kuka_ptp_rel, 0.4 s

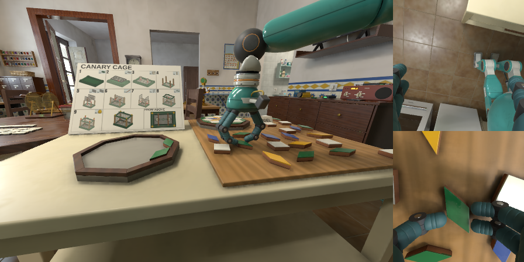R joints 109 81 -87 112 94 -74 -31, 488 -260 17, 1 1 -100, 7 100 1, 27, tips 0 -22 130, 12 22 131, -12 22 131. L joints 145 119 -77 131 -53 113 -40, 289 356 268, 0 0 -100, 0 -100 0, 126, tips 0 75 145, 12 -74 147, -12 -74 147. Torso joints 366. Base. Head -19 16. Camera 181 -30 155, 91 -31 -27, -32 -95 0

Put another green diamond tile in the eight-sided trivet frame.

R: GRIP(17.0)
R: SET_thumb({thumb_x 0.0, thumb_y 4.9, thumb_z 0.0})
R: SET_index({index_x 0.0, index_y -5.1, index_z 0.1})
R: SET_middle({middle_x 0.0, middle_y -5.1, middle_z 0.1})
